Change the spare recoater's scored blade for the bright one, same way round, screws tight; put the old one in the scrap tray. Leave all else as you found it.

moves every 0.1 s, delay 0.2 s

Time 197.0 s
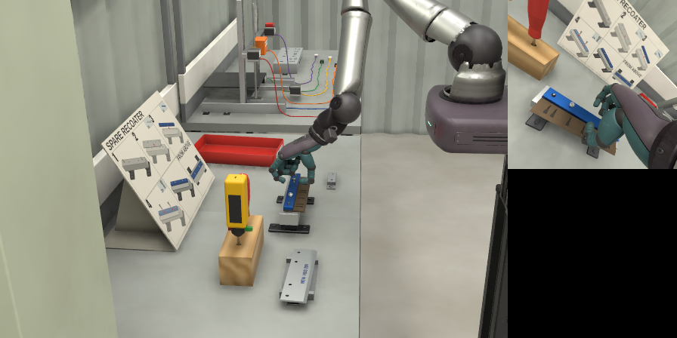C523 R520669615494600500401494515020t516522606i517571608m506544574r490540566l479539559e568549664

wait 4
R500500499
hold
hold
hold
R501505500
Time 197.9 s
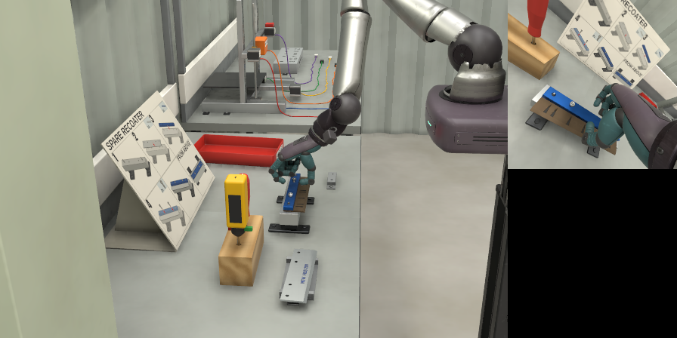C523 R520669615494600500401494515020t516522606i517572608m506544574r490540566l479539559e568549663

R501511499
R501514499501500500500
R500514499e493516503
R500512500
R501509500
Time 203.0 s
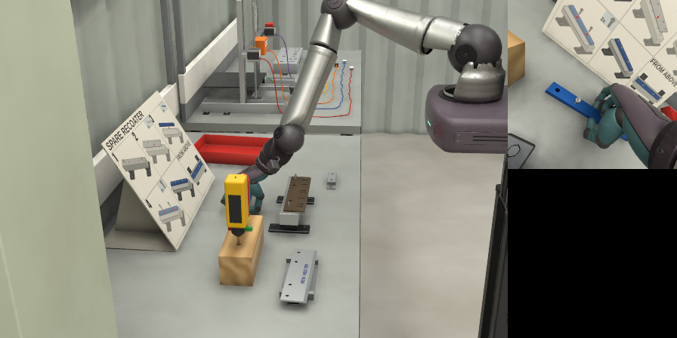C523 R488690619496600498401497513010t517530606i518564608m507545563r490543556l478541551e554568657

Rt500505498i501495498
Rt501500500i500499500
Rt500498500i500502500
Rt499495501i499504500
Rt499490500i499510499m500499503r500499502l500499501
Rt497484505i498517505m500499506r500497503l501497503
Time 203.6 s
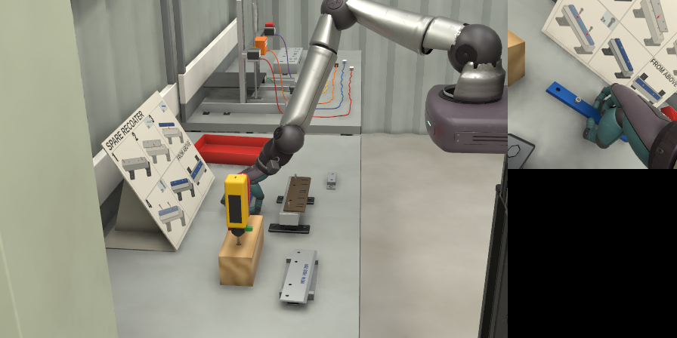C523 R488690619496600498401497513012t517528607i517566608m507545563r490543556l478541551e554568657

R501500501t498488505i498513505r500498506l501498505
Rt499493504m499500506r500499504
Rt497495502m499500505
Rt497494502m500500504r500500502l500501503
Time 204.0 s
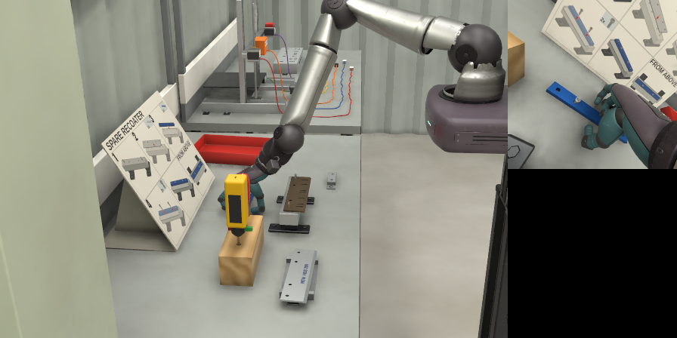C523 R488689619496600498401497513031t515516610i515581612m507544569r490540560l479539555e554568657

R502502500t497493502m500500503r500500502
R503501500t499493502r500500502l500500503
R503497500t501493502r500500502
R503492500t501493502r500500502
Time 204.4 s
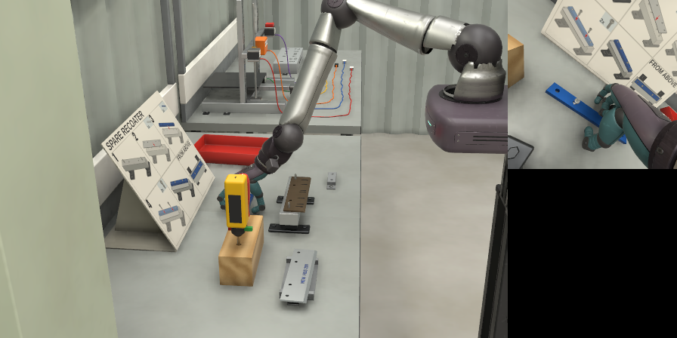C523 R488689619497600498401497513034t513514611i515582613m506544574r490541563l478540558e554567656

R503484500499499500500t502495502r500500502
R504475500496499500500t501500500e511481507
R509465499492498500500t501503499
R518456498488498500500t500504499
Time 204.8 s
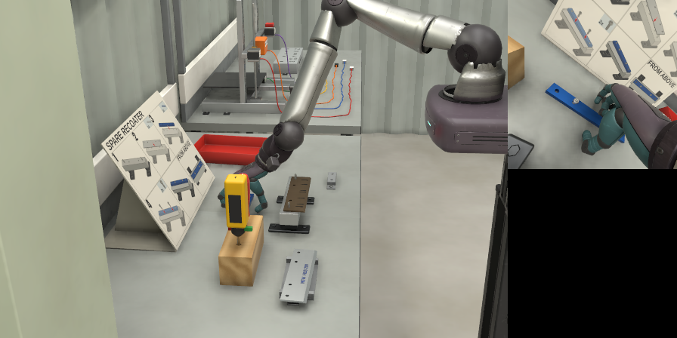C523 R488686619497600497401497512040t515507613i515582613m506544574r490540565l478539559e555563657

R529450496484497501500t500503499
R541450495481498501500
R552457495478499501500
R559469496477500502500e576513559
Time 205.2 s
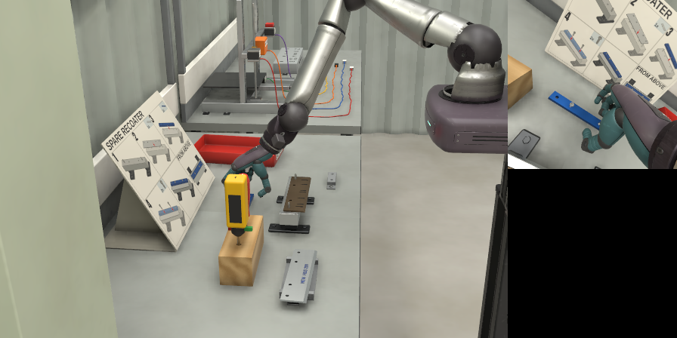C523 R494673617496599484401498510036t515512612i515582613m506544574r490540566l478539559e567554666

R562484497477501503500e584538563
R560498497478501505500
R550508498481502506500
R537514498486503506500
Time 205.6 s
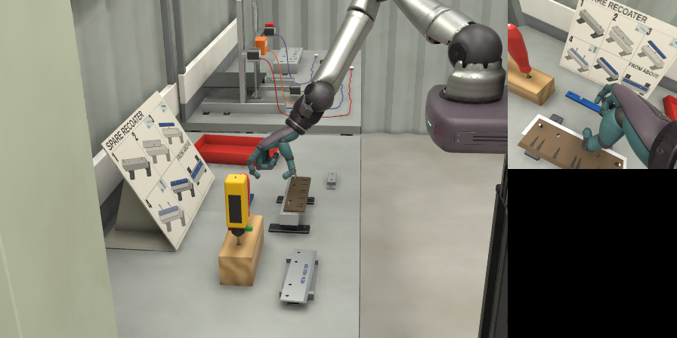C523 R512664615494592461401499511036t515512612i515582613m506544574r490540566l478539559e592561685

R523514498491503504500
R512510498
hold
hold
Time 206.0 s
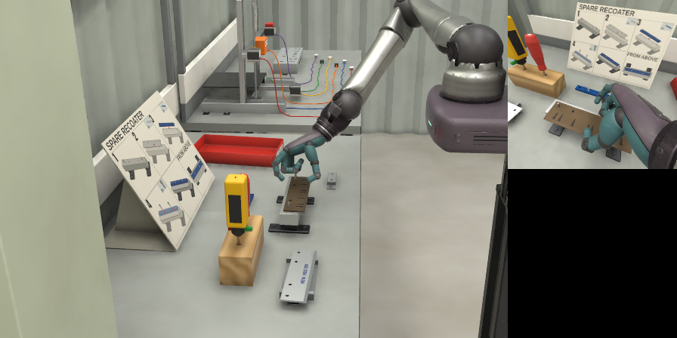C523 R524668614488584447401494514036t515512612i515582613m506544574r490540566l478539559e609579692

R502501500
hold
hold
hold
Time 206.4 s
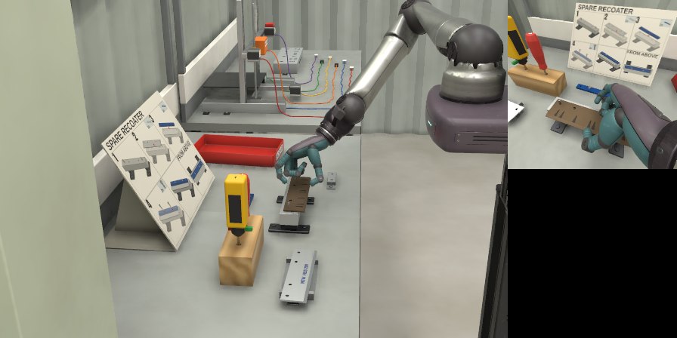C523 R524668614488584447401495515036t515512612i515582613m506544574r490540566l478539559e610580693

hold
R501506499
R501512499
R501516499501501501500
R500516499
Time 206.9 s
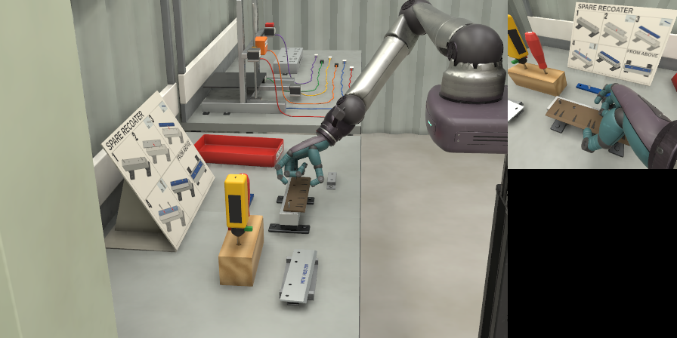C523 R524671614488584447401495515036t515512612i515582613m506544574r490540566l478539559e610582693

R501513499
R501511499500500500500
hold
hold
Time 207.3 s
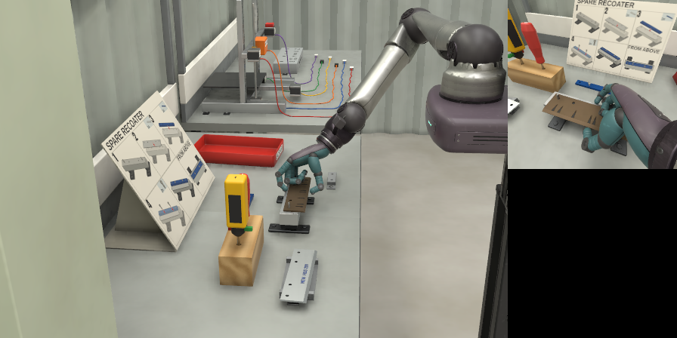C523 R524674614486584448401494515036t515512612i515582612m506544574r490540566l478539559e611588693

hold
Rt501505495i500494496
hold
hold
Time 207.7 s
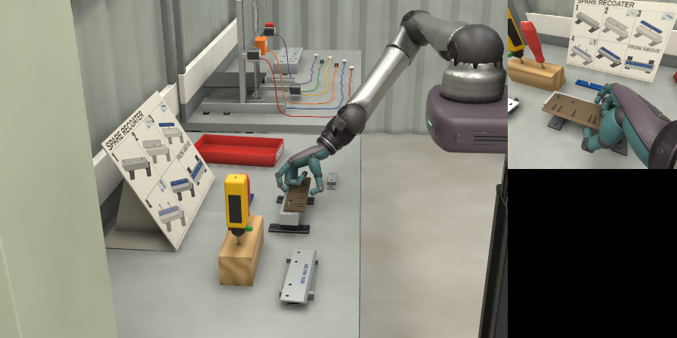C523 R524675614486584448401493515034t515513611i516581611m506544574r490540566l478539559e611589693

Rt501504499i500501501
Rt501505499
hold
Rt500502499i500496499m500500499
Rt500504499i501494498m500500497r500500497l501500498
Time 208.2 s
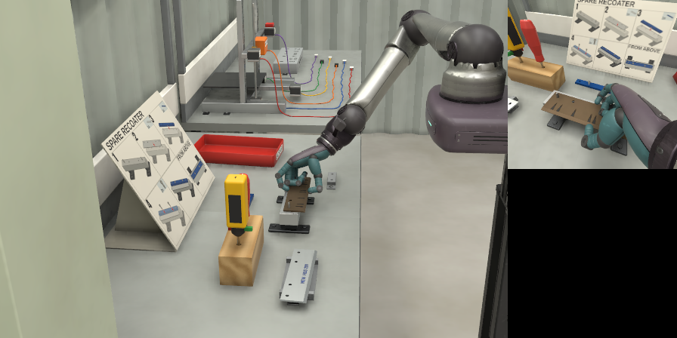C523 R524675614486584448401493515028t516518607i516579609m506544574r490541566l478539559e611588693

Ri501493498
R501499499t500506499i501493498m500500497r500500497l501500497
R501495499m500500497r500500497
R501488499t500507498i501492497m500500497r500500497l500500498
R501481499t501508498m500500497r500500497l500500498
R501476499
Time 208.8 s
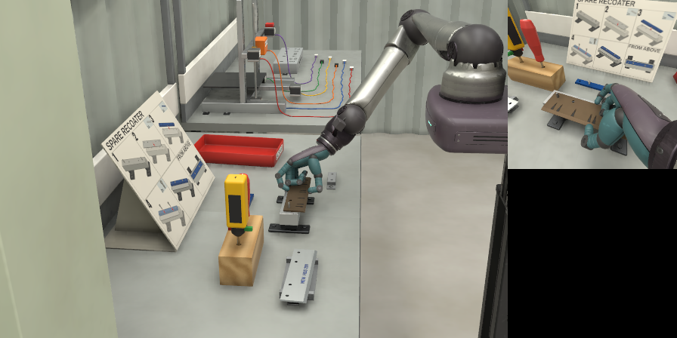C523 R524674614487584448401494515028t516518607i516578609m506544569r490541562l479539556e610587693

R501474500500501500500t501509498i501490497m500500497r500501497l501501498
R500475503500505500500
R498476509500510500500t500509497m500500497r500501497l500501498
R494476518500515500500e514489501
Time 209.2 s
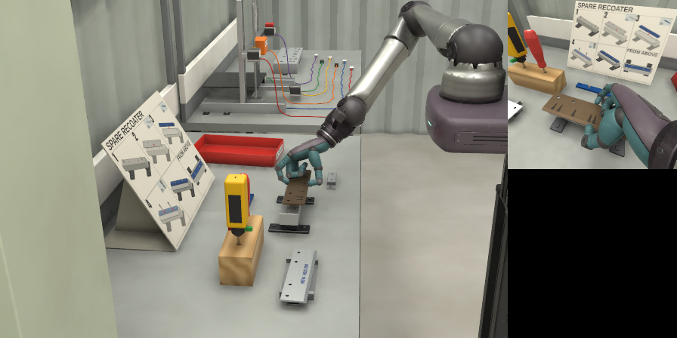C523 R524667614486584448402494517028t516518607i516578609m506544566r490541559l479540553e610579693

R490476528500520500500m500501498r500501498l500501498e516491501
R487478537500523500500e515492500
R484480544500525500500e513491500
R482484549500525500500m500501499r499501499l500501499e511493500
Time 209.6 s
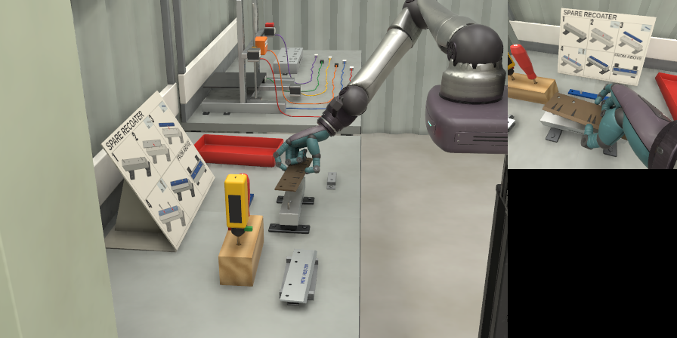C523 R521660622477584452407494535028t517518607i516579609m506545564r490542557l479541551e615575693

R481488553500525500500e508494500
R480492556500525501500e505498500
R479495557500526501500e500501500
R478498558500526501500e496505500
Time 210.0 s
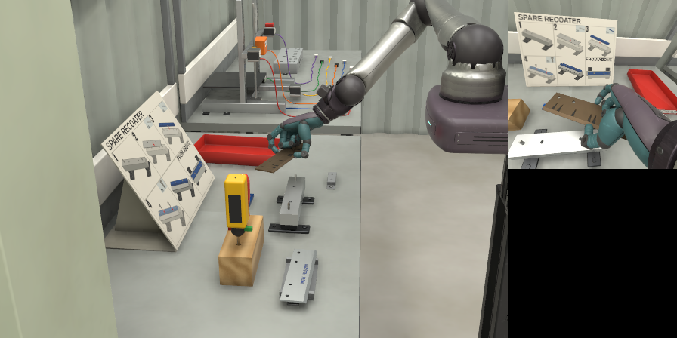C523 R515656637466584458418495557029t517518607i516579609m506545563r490543556l478542551e617573693

R478501559500526500500e492506500
R478504561500526500500e490510500
R478506561500526500500e488513500
R478509562500526500500
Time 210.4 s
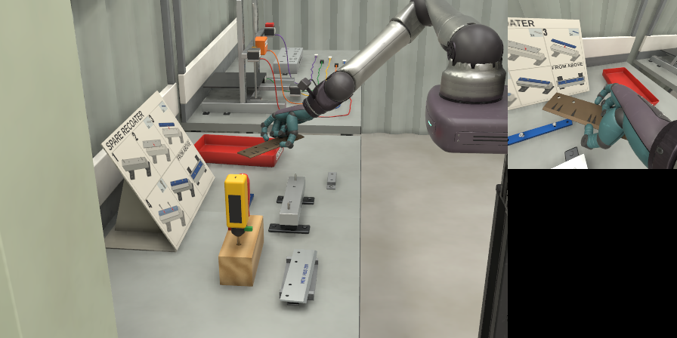C523 R507656656455584469437495578029t517518607i516579609m506546563r490543556l478542551e616575693

R477511562501525500500
R477513562501525500500e475518497
R477516562501526500500e475521497
R478518561500526500500e472522495
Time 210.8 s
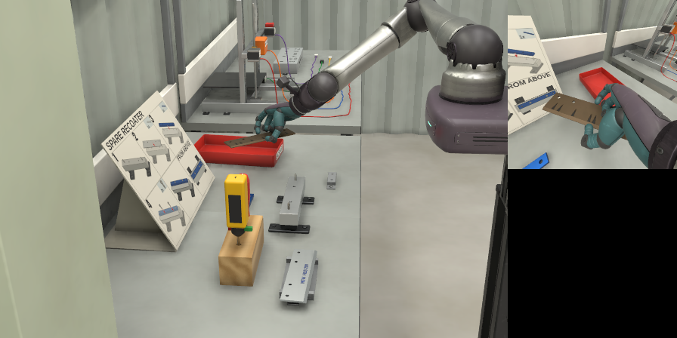C523 R499659677449584483461495592029t517518607i516579609m506546563r490543556l478542551e610580693

R479520560500526500500e467525492
R479522558500526500500e466526491
R480522556501526500500
R483524548501524500500
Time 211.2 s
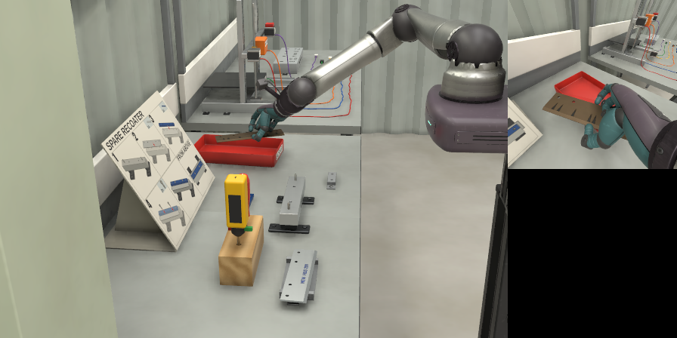C523 R492666697446584498489495599029t517518607i516579609m506546563r490543556l478542551e601587691

R485521539501522500500
R490517527500517500500
R494512516500513500500
R498506507
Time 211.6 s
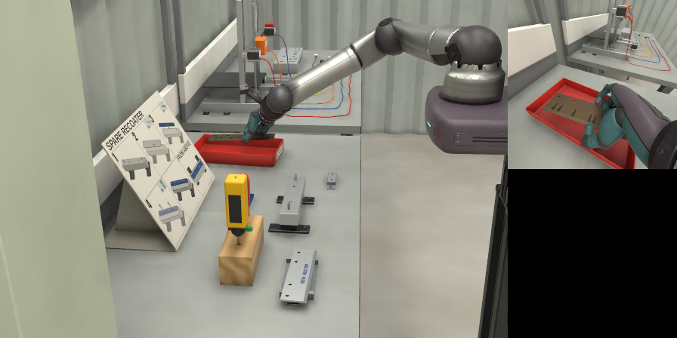C523 R486674713448584512514495599029t517518607i516579609m506546563r490543556l478542551e589595686

R500502502501505500500
hold
R501499500
hold
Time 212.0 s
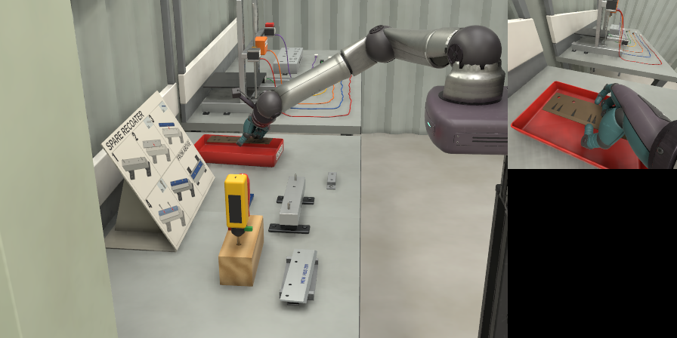C523 R485676716449584517524495597029t517518607i516579609m506546563r490543556l478542551e586597685

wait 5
R500498498
hold
hold
hold
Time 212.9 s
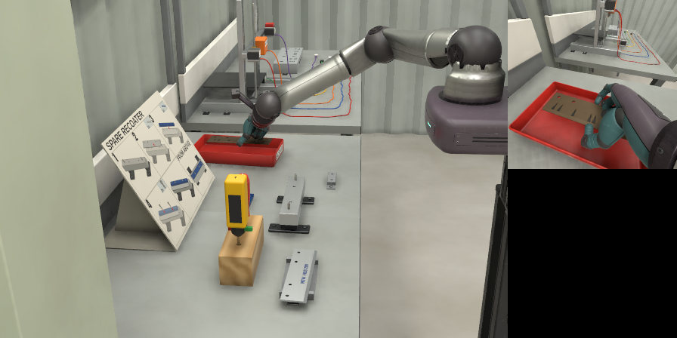C523 R485676716449584517524495597029t517518607i516579609m506546563r490543556l478542551e586597684

R501504500502499502500
R501510501503498502500
R502516501503498502500
R501519500e499516496
R501519500502499501500
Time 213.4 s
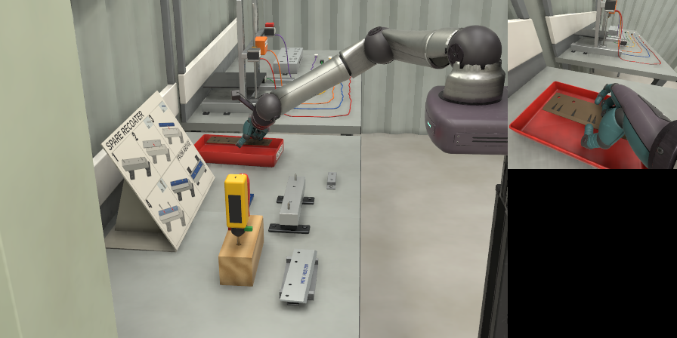C523 R485679717448583518523493597029t517518607i516579609m506546563r490543556l478542551e586599684

R501518499
R501515499
R502512499
hold
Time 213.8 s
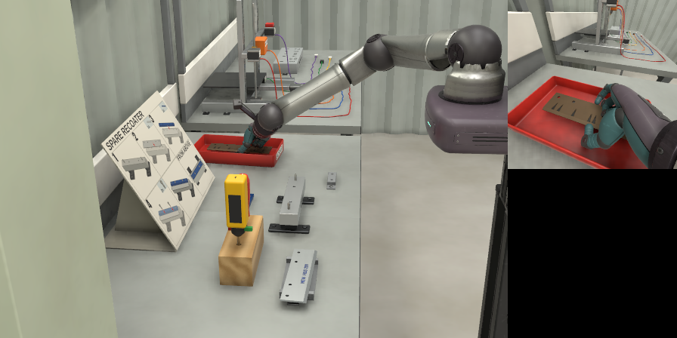C523 R484686717447583519522492597029t517518607i516579609m506546563r490543556l478542551e585604683

hold
Rt499509497
hold
hold
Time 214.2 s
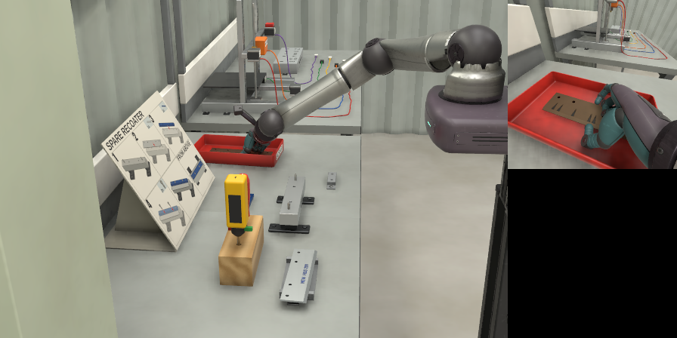C523 R485688717447582519522492597029t516518607i516579609m506546563r490543556l478542551e585605682

R500499499t500504499i501495499
Rt501500500i500499500
Rt501498500i500502503
Rt500495503i499505506
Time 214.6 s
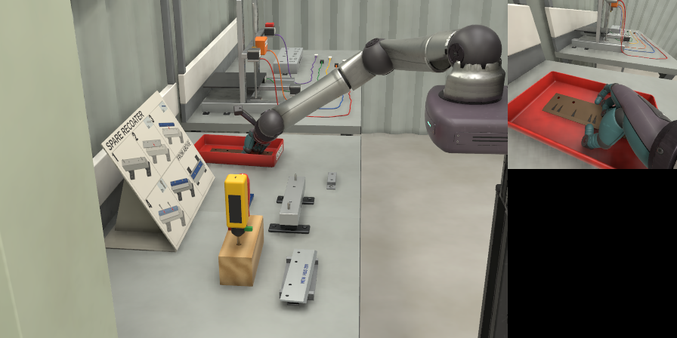C523 R485688717447582519522492597029t515518607i516579609m506546563r490543556l478542551e584605682

Rt499494505i500504504m500499505r500498503l500499501
Ri500501501m500499506r500498506l501498505
R501499499t498498502m500500506r500498506l500498504
R501499499t499497502m500499505
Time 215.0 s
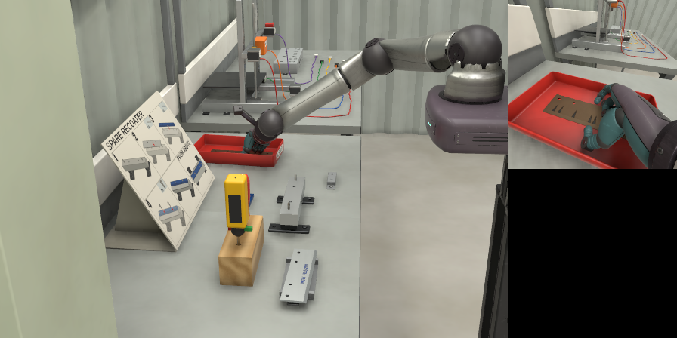C523 R485687717447582519522491597034t516514611i515582614m506545567r490541559l478541552e585605682

R501495499t498496502r500500502l500500502
R501490499r500500502
R501484499t498496501
R501478499t500499500m500500501l501499502
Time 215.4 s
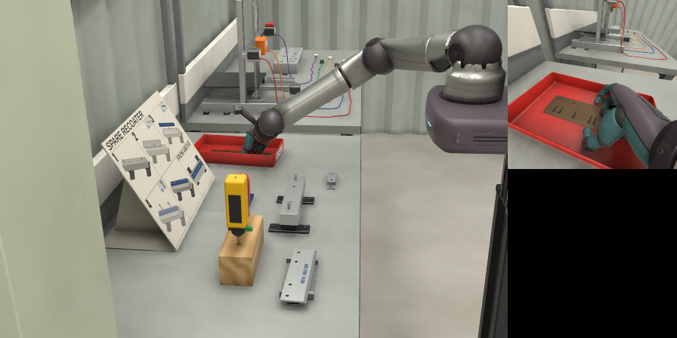C523 R485686717447582519522492597036t515511613i515582613m506544571r490540563l478540556e585604683

R503476494501499500500t501501499m500500502r500500502l501499503
R505477486502497501500m500500502
R507479473503494501500e511489507
R511480460503492500500m500500501r500500501
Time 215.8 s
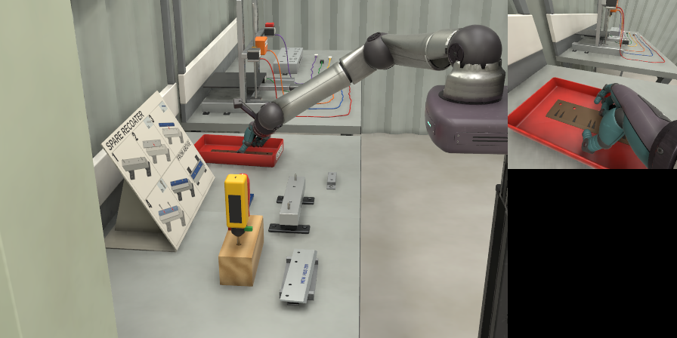C523 R485680716446582519521491597037t515511612i515582613m506543573r490540565l479539559e586599684

R514479449503490500500
R516479441503488500500
R517480436503487500500e510485506
R517481433502486499500e507488504
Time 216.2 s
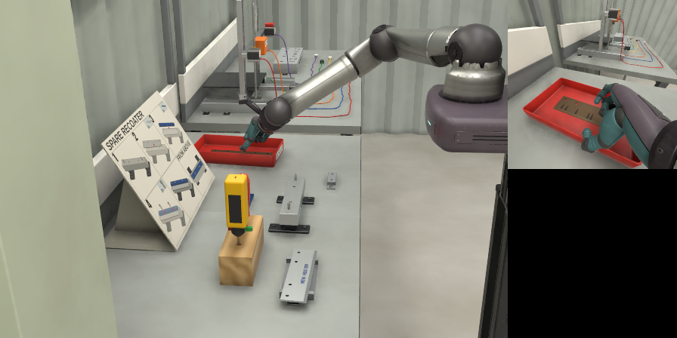C523 R488674704445582517513488598036t515511612i515582613m506543574r490540566l479539559e591594687

R517483432502486499500e505490503
R517484432502486499500e500488501
R517486431501486499500e496491499
R517487431501485499500e494493498
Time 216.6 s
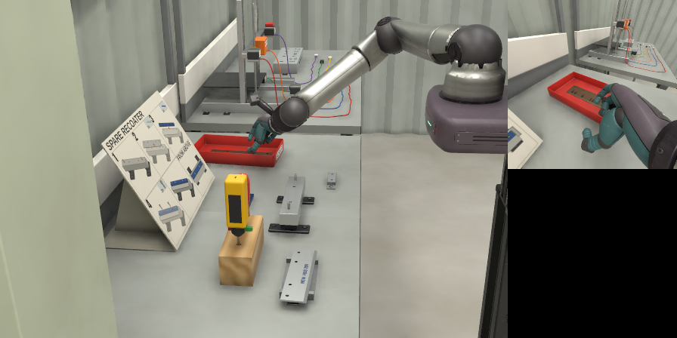C523 R493668683443582511498485599036t515511612i515582613m506543574r490540566l479539559e593590688

R517488431501485498500e490495496
R517489431501485498500e487495495
R516490431501485498500e483497493
R516491431501484499500e480497491
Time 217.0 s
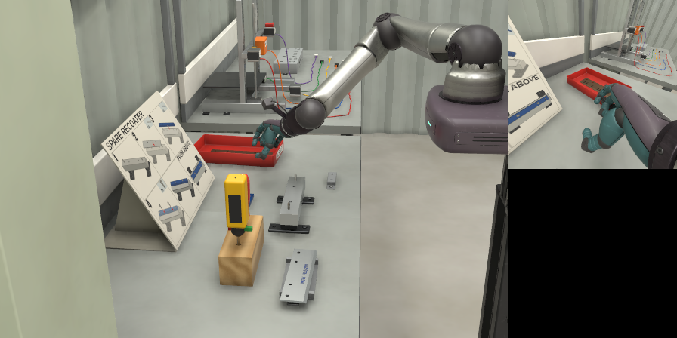C523 R498664661443582503482484597036t515511612i515582613m506543574r490540566l479539559e590588687

R516493431501484498500e477500489
R516494431500483498500e476502487
R516496430500483498500e472504484
R516497430500483498500e470505482
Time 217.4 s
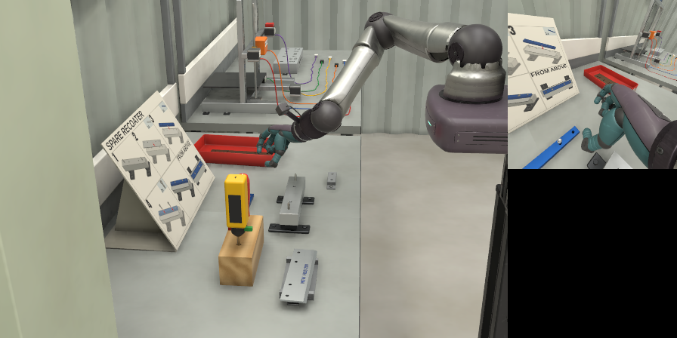C523 R503662638445583495466483592036t515511612i515582613m506543574r490540566l479539559e583588684

R515498430500483498500e467505479
R515499431500482498500e468508477
R515501431500482498500e467508476
R515502431500481497500e467511471
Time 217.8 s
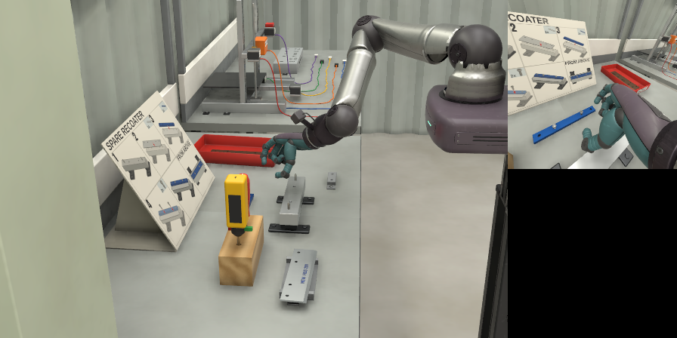C523 R508661613450585484446484583036t515511612i515582613m506543574r490540566l479539559e573590678

R514503430500481497500e466510469
R513505430500481497500e467512468
R513507431499480498500
R513509431499480498500
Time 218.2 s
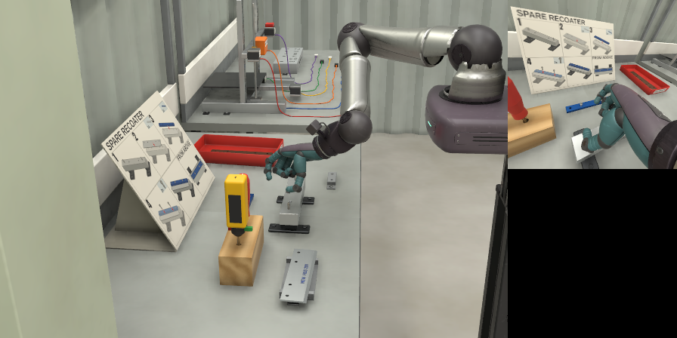C523 R512662593456586475432486572036t515511612i515582613m506543574r490540566l479539559e562593668

R513511432499479497500
R512513432499479497500e474511462
R511516433498478497500e478512464
R511519433497477497500e481513465
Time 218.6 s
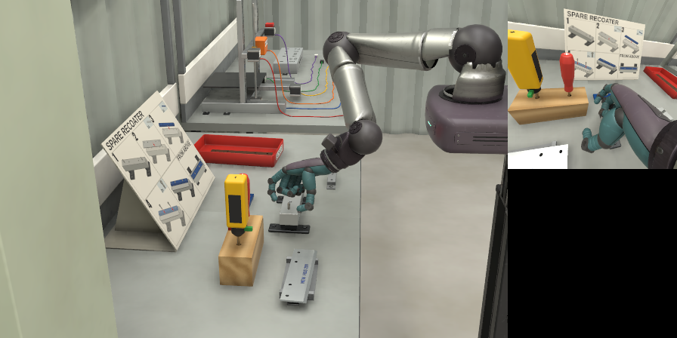C523 R516665571465587466417488555036t515511612i515582613m506543574r490540566l479539559e552596656

R510522437497478497500e484514468
R508524444496479498500
R506524455496483498500
R505522468495486498500
